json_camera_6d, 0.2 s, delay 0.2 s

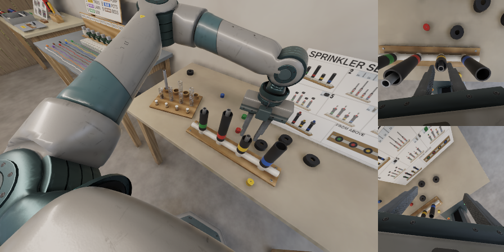R 566 -88 269, 0 64 77, 9 77 -64, 128. L 223 32 516, 0 64 77, 88 36 -30, 36. Base. Camera 570, 0 -64 -77
{"right": {"position": [0.566, -0.088, 0.269], "rotation": [0.996, -0.073, 0.056, 0.092, 0.766, -0.636], "gripper": 0.128}, "left": {"position": [0.223, 0.032, 0.516], "rotation": [0.473, -0.676, 0.565, 0.881, 0.363, -0.303], "gripper": 0.036}, "base": [0.000, 0.000, 0.000]}

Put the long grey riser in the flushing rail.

{"right": {"position": [0.566, -0.088, 0.268], "rotation": [0.996, -0.074, 0.055, 0.092, 0.766, -0.636], "gripper": 0.128}, "left": {"position": [0.202, -0.050, 0.484], "rotation": [0.473, -0.676, 0.565, 0.881, 0.363, -0.304], "gripper": 0.040}, "base": [0.000, 0.000, 0.000]}
